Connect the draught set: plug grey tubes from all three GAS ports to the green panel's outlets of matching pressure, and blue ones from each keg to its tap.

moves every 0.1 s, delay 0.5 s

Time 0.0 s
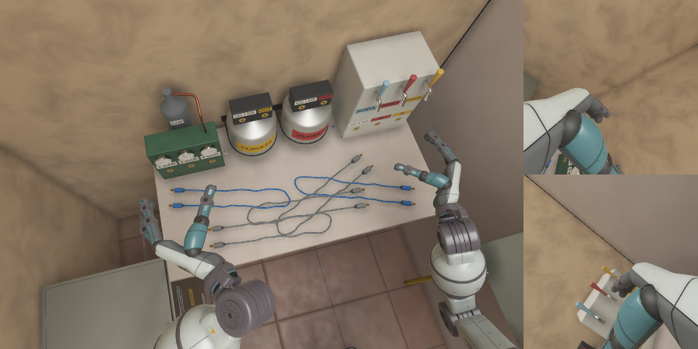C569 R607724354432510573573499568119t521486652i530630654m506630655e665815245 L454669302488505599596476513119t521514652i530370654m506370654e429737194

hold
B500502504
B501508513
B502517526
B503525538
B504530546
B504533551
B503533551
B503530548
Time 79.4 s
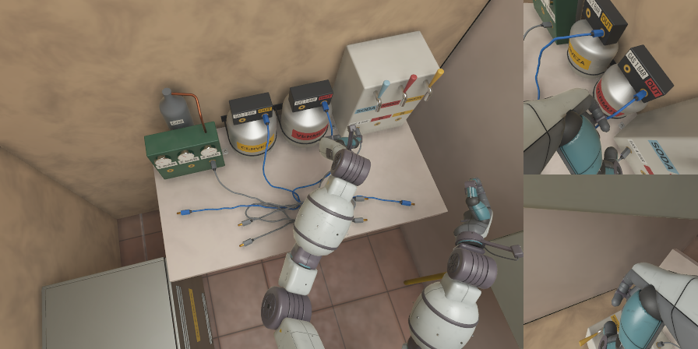C569 R641722334489475596563573526017t524532633i525585636m509554593e602788190 L569758383563552557576443468017t524468633i525416635m509446593e514767250

L520513485506518504500e485500491
L521513485507518504500e485499492
L521512486507518505500e487498494
L521513486507517505500e489498496
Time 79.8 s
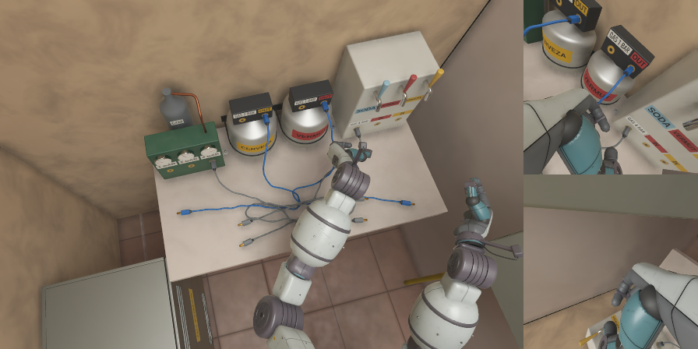C569 R641722334489475596563573526017t524532633i525585636m509554593e602788190 L578764377572553545569454444017t524468633i525416635m509446593e508770243

L521512486506517505500
L522513485506518505500
L522512485506518505500
L523513485507518505500
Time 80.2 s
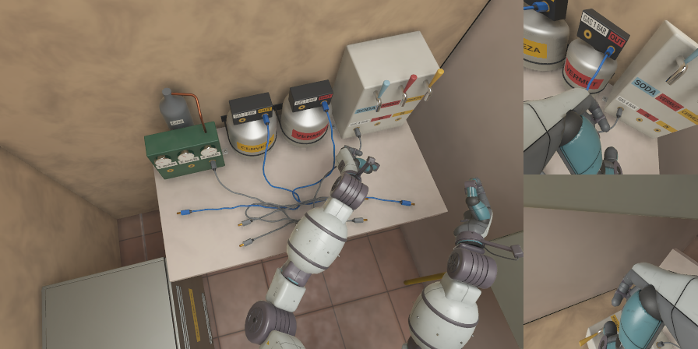C569 R641722334490475596563573526017t524532633i525585636m509554593e602788190 L587769370578555531555464425017t524468633i525416635m509446593e503770240

L523513485507518505500
L524514484506518505500
L524515484506518505500
L525517484506518505500
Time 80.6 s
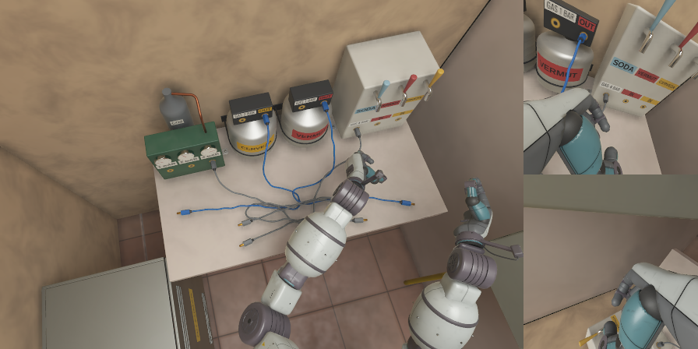C569 R641722334490475596563573526017t524532633i525585636m509554593e602788190 L596774363579559517537476410017t524468633i525416635m509446593e499769239

L525521484507517505500
L525524484507517505500
L520527486505516505500e502494508
L513524492504513504500e501494508
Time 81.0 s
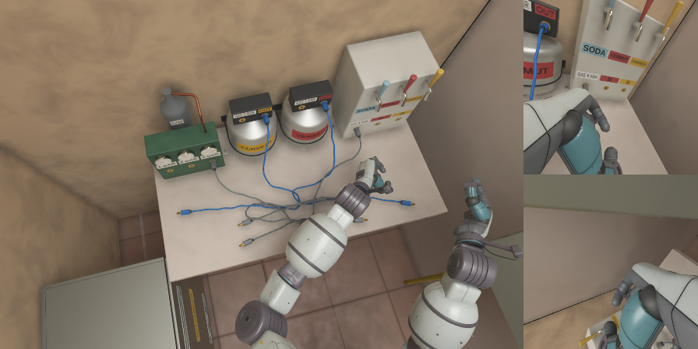C569 R641722334490475596563573526017t524532633i525585636m509554593e602788190 L606780356577564503515487402017t524468633i525416635m509446593e497767240

L505518497503508502500
hold
L500502500500501500500
hold
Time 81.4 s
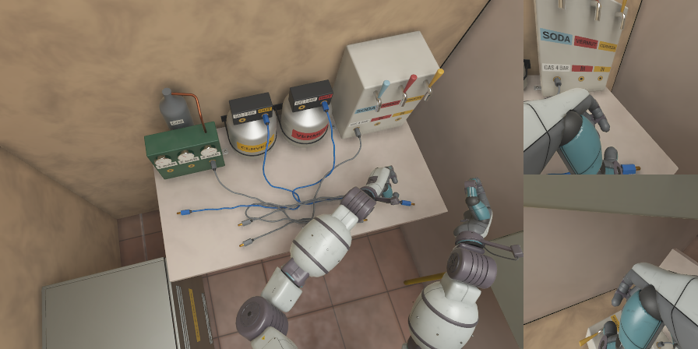C569 R641722334490475596563573526017t524532633i525585636m509554593e602788190 L616789348571570491491497400017t524468633i525416635m509446593e498766242

hold
L511510497500501500500
L521520495
L526529493500502500500
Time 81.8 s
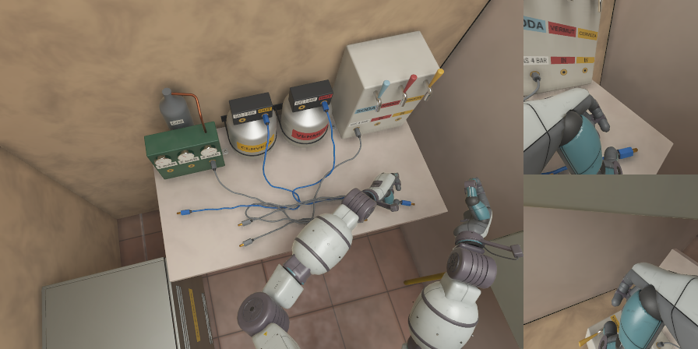C569 R641722334490475596563573526017t524532633i525585636m509554593e602788190 L619797346567573485478500402017t524468633i525416635m509446593e498765244

L523529495500502500500
L515525497
L508519498
L502511499
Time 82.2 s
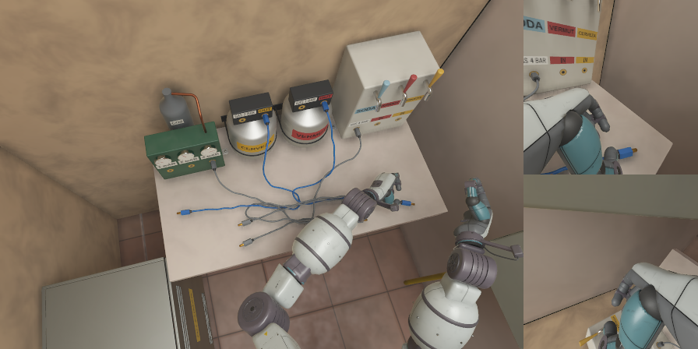C569 R641722334490475596563573526017t524532633i525585636m509554593e602788190 L620798346566573485477500403017t524468633i525416635m509446593e499765245

hold
hold
hold
Lt499499500i500502500
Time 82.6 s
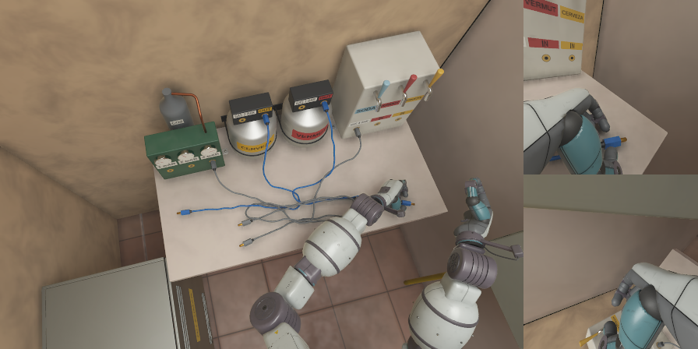C569 R642722334490475596563573526017t524532633i525585636m509554593e602788190 L630809343566573483475500403017t524468633i525416635m509446593e507769244

Lt500495500i501505500
hold
Li500505500
Li500505500
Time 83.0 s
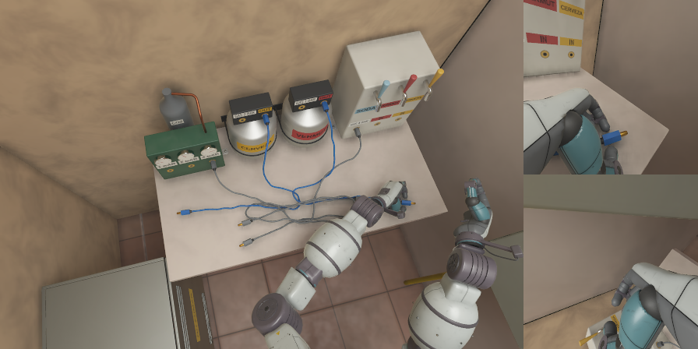C569 R641722334490475596563573526017t524532633i525585636m509554593e602788190 L630811343566573483475500403017t524468633i525416635m509446593e508770244

hold
Lt499498500i501505500
Lt499497500i500499500
L500503500
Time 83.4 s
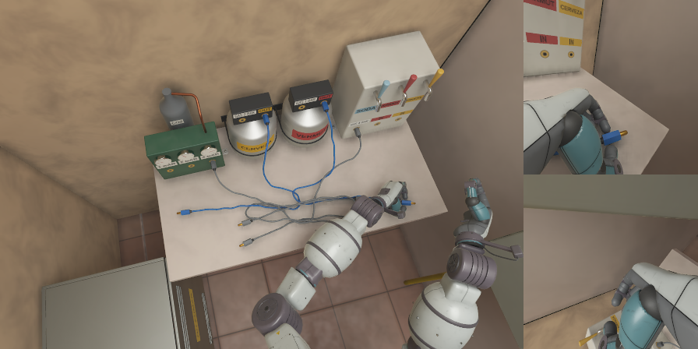C569 R641722334490475596563573526017t524532633i525585636m509554593e602788190 L630811343566573483475500403012t525465633i526420635m509446592e508770244

Lt499493497i501508496m500500499
Lt501485493i503517492m500500496
Lt502479489i505523488
L500501500t502479490m500500496
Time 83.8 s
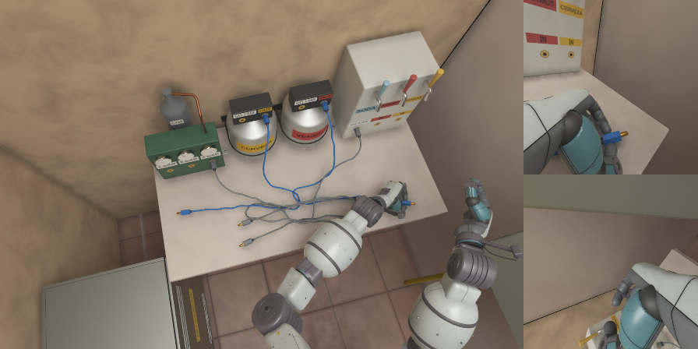C569 R641722334490475596563573526017t524532633i525585636m509554593e602788190 L630811343566573483475500403008t525463633i526424635m509446592e508770244

L500492500499498499500m500500496
L499482500497496498500t502478490i504518491m500500496
L499474500495491495500t503479490m500500496
L498473500492487492500t503483492i503514494m500500496
